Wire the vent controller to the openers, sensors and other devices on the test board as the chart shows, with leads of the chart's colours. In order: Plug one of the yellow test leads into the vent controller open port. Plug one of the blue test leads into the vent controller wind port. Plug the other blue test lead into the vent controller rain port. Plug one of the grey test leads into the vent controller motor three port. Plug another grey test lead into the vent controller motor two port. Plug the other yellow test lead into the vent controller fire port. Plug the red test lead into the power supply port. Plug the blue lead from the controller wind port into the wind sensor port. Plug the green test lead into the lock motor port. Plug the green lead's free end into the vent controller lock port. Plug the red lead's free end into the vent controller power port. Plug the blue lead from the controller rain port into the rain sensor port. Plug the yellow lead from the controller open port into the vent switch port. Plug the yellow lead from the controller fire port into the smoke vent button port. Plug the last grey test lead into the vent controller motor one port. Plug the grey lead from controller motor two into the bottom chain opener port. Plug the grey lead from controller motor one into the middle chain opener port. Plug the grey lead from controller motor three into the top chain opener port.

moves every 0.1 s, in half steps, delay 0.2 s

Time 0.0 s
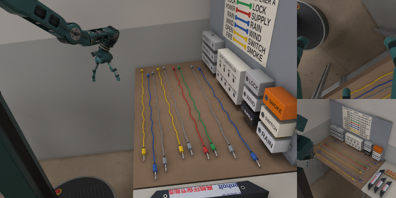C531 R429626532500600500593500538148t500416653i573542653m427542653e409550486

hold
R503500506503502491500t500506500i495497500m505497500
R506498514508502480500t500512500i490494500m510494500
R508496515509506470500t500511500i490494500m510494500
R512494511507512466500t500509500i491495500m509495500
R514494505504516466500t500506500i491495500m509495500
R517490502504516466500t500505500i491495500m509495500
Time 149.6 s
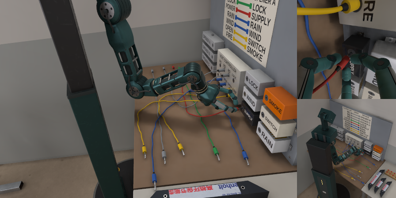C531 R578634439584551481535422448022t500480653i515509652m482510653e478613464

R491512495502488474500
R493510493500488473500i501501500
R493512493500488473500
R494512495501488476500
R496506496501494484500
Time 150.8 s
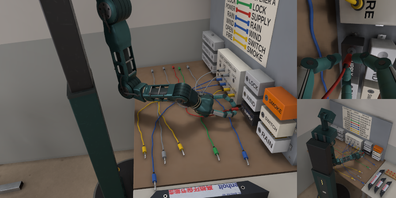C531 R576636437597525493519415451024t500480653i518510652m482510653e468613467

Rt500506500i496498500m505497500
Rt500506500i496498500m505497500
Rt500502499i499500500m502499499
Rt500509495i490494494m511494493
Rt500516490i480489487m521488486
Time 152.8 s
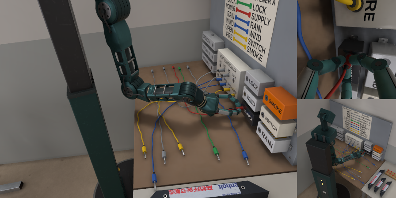C531 R582636438597525493519415451009t500489652i512507651m489507652e472613465

hold
Rt500510495i487492493m514492492
Rt500501500i499500500m501500500
Rt500499500i501500500m499500500
Rt500499500i501501500m499501500
Rt500499499i501501499m499501499
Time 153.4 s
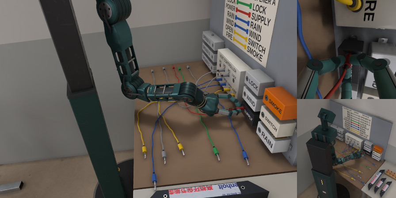C531 R581636438597525493519415451011t500488653i513508652m488507652e472613465

Rt500498499i502501499m498501499
Rt500492499i506504500m495503500
Rt500491500i507504501
Ri504502502
Rt500498501i500500501
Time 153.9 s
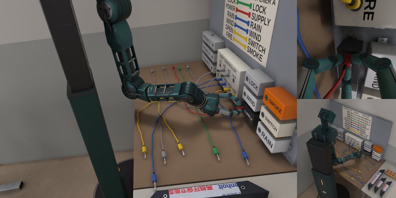C531 R582636437597525493518415451022t500481652i517510651m484509652e472613465

R496500502
R493496502t500501500
R485490505
R476480508
R472466504498502496500
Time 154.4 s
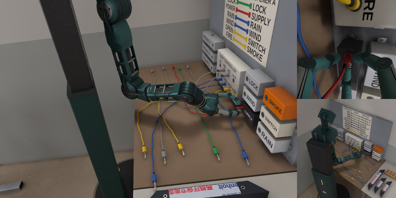C531 R581635438597525493519415451027t500478652i519511652m482511652e472613465

R478448491495504490500
R482432478490506485500
R485420469484508482500
R483420465478508482500
R486428465470506485500
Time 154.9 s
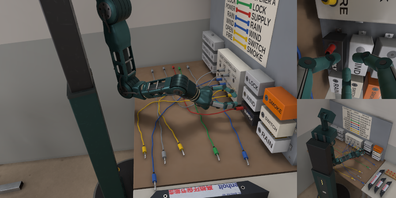C531 R575623435598517489510411455027t500478652i519511652m482511652e467614468

R489438465464504491500
R493448466460504496500
R495456468460504499500
R498464470460504501500
R499470472461502504500
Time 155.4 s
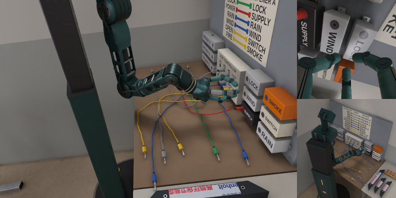C531 R572605426598504482501401483027t500478652i519511652m482511652e467614468

R501478476462502508500
R502486477464500510500
R505494480464500513500
R506500481465500514500
R509504484465500517500
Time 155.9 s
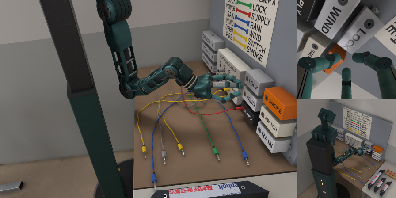C531 R572599419598503480507402518027t500478652i519511652m482511652e469613466

R509508484465498520500
R508512486467498521500
R508518486468498522500
R509522487470498524500
R508524488471496525500
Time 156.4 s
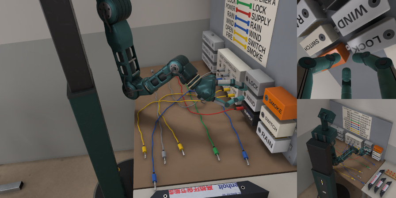C531 R574602415597513479522415547027t500478652i519511652m482511652e473613464

R508524488471496525500
R508528488473496526500
R508528488473496526500
R507528490473496529500
R505530488473496529500
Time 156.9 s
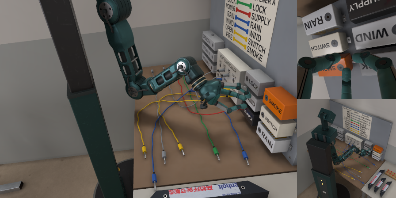C531 R576609412593530477537437568027t500478652i519511652m482511652e477613463

R502530489476496529500
R502530489476496529500
R502528489476496529500
R502528489476496532500
R500526489476498532500
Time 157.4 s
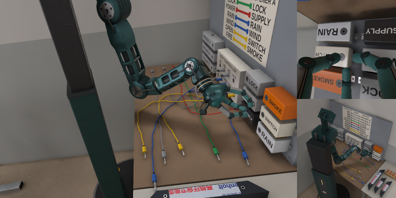C531 R577617409584547472547466582027t500478652i519511652m482511652e481612462

R500526489477498531500
R498524487478496532500
R498522487478496532500
R497520489478496532500
R497520489478496532500
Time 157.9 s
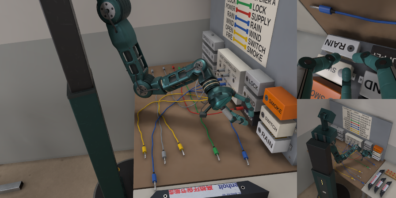C531 R577624405569562463549498587027t500478652i519511652m482511652e486611462

R497516489478496532500
R495516490480496533500
R495514490480498533500
R497510489480498533500
R495508490480496533500
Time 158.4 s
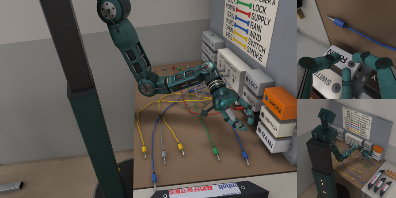C531 R575629402550572452542528586027t500478652i519511652m482511652e491609462

R495506490480496533500
R495504490480498533500
R497502492478498532500
R498500493480496533500
R497498494480496533500
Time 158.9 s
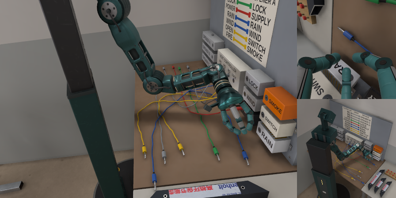C531 R573631399529574440527554580027t500478652i519511652m482511652e497608462

R497494494480498533500
R498494496480498533500
R498502496485498530500
R496520499492498526500
R494526500498500517500
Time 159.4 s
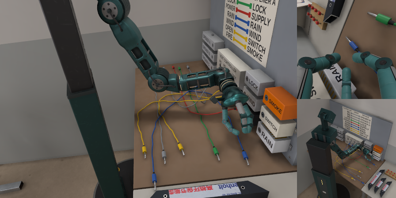C531 R572630397509568427506573568027t500478652i519511652m482511652e502605462

hold
hold
R500500500500500500500
hold
hold
R502524483489502500500t500501499i498499499m502499499
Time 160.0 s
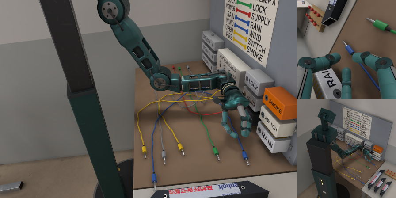C531 R571634397502567426498574567027t500478652i519511652m482511652e504604462

R504546463479502499500t500504499i494497498m505497498
R504548455483502501500t500501500i499499500m501499500
R503536456t500503499i496498498m504498498
R500528467t500498501i503502501m497502501
R498522482
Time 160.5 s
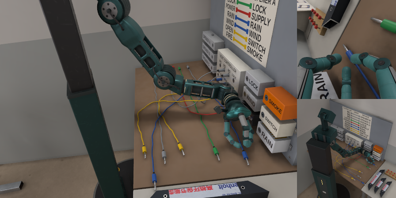C531 R572641390501559419499581559021t500480652i516509651m484509651e509602460

R500514494t500498501
R500510500
R500506500
R500504500m500500501
hold
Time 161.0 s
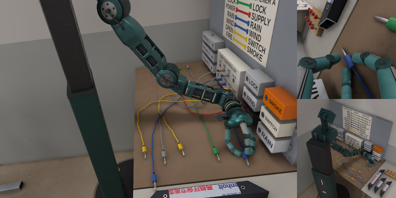C531 R572645386501559419499581559025t500479652i518510652m482510652e512599457

Rt500502500i499499501m501500501
Rt500505500i497498500m504498500
hold
Rt500505500i496498500m504498500
Rt500504500i499500500m501499500
Rt500502499i497498499m503498498
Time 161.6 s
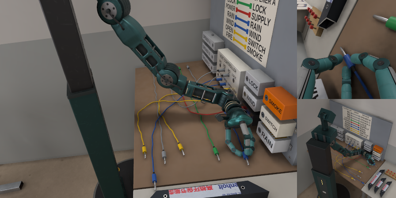C531 R572646386501559419499581559017t500483652i515509652m485508652e513599457

Rt500502498i496497497m505497497
hold
hold
hold
hold
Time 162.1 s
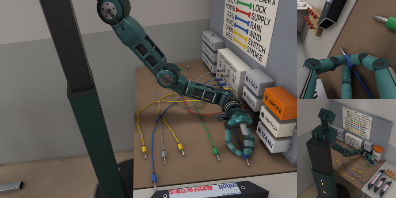C531 R572646386501559419499581559013t500487650i514508651m487508652e513599457

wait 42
R503488500498500493500
R506476497495500487500
R507460496495500482500
R506448497495500476500
R504432496492502471500
R501418496490502466500
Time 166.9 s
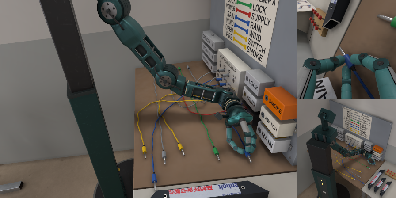C531 R573641385506557418505582557013t500488650i514508651m487508652e510600458

R497408494490502464500
R488404495490502464500
R479402494490502464500
R470406494490504464500
R466428496495502465500
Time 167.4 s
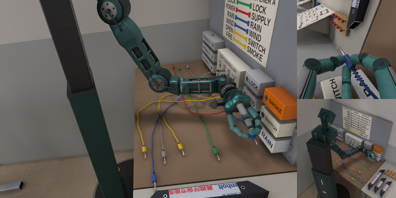C531 R573620384521547414531580551013t500488650i514508651m487508652e503605459

R469456498500498465500
R483486501507494466500
R500504503512490467500
R510512507514488467500
R512512508517488467500
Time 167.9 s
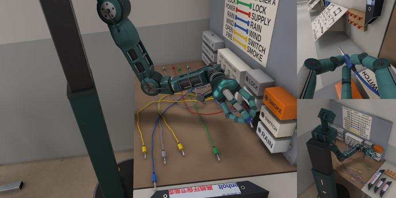C531 R566604383535537414554567551013t500488650i514508651m487508652e494608460

R510512510517488467500
R509512511517490467500
R509510511517490467500
R509510511517490467500
R508508512519490468500
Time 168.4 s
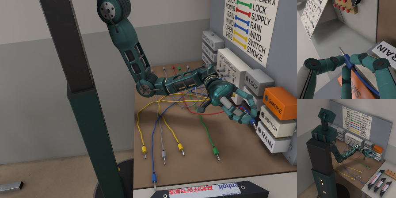C531 R570607386554536424564540565013t500488650i514508651m487508652e489610461

R506508514520492467500
R505506515520492467500
R505506515520492467500
R505504515522494468500
R503502514522496468500
